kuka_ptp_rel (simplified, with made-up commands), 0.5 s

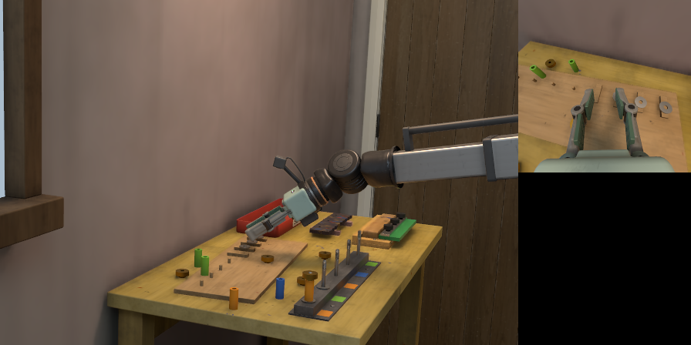R joints 5 78 157 157 40 -32 130, 981 -4 837, 77 28 -58, 34 -94 0, 36. Torso joints 637. Camera 415 1450 1220, 35 -92 -17, -93 -37 4

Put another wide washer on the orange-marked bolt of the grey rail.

PTP_REL {A1 0.48, A2 -0.53, A3 5.6, A4 5.7, A5 1.01, A6 0.76, A7 -0.99}
